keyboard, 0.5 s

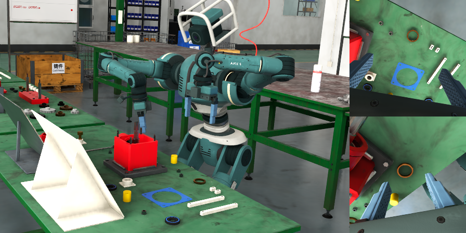R -104 528 1997, 17 99 1, -3 0 100, 58. L 114 400 1720, -1 100 1, 72 2 -69, 110. Base. Camera 654, 1 23 97, 100 -6 0

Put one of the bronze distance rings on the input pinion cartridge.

R> d35 f50 s6 q1
